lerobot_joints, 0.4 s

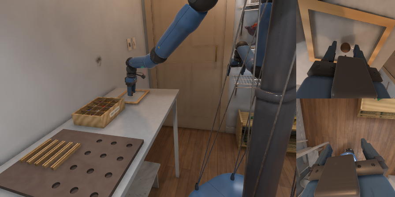R joints 33 -4 117 0 -93 0, 412 -432 80, 29 -19 -94, -54 -84 0, 94. L joints 8 45 38 -4 -76 35, 689 323 36, 10 9 -99, 68 -73 0, 56. Torso joints 781. Base. Camera -489 751 477, 84 -40 -37, -46 -88 -9
{"right_j1.pos": 33.1, "right_j2.pos": -3.8, "right_j3.pos": 116.7, "right_j4.pos": 0.1, "right_j5.pos": -92.9, "right_j6.pos": -0.3, "right_grip.pos": 100, "left_j1.pos": 8.4, "left_j2.pos": 44.8, "left_j3.pos": 38.1, "left_j4.pos": -4.5, "left_j5.pos": -76.3, "left_j6.pos": 35.2, "left_grip.pos": 59, "t1.pos": 781.1, "forward.pos": 0.0, "left.pos": 0.0, "turn_left.pos": 0.0}

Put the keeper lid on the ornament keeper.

{"right_j1.pos": 33.1, "right_j2.pos": -3.8, "right_j3.pos": 116.7, "right_j4.pos": 0.1, "right_j5.pos": -92.9, "right_j6.pos": -0.3, "right_grip.pos": 100, "left_j1.pos": 8.4, "left_j2.pos": 44.9, "left_j3.pos": 37.9, "left_j4.pos": -4.5, "left_j5.pos": -76.2, "left_j6.pos": 35.2, "left_grip.pos": 20, "t1.pos": 781.1, "forward.pos": 0.0, "left.pos": -0.1, "turn_left.pos": 0.0}
